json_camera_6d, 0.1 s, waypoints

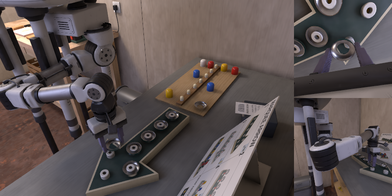R -115 154 707, 8 82 56, -81 38 -45, 53. Base. Camera 597, -7 -82 -56
{"arm": {"position": [-0.115, 0.154, 0.707], "rotation": [0.584, 0.420, -0.694, -0.808, 0.384, -0.447], "gripper": 0.053}, "base": [0.000, 0.000, 0.000]}

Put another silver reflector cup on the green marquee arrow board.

{"arm": {"position": [-0.129, 0.163, 0.701], "rotation": [0.584, 0.421, -0.694, -0.809, 0.377, -0.452], "gripper": 0.043}, "base": [0.001, 0.000, 0.001]}
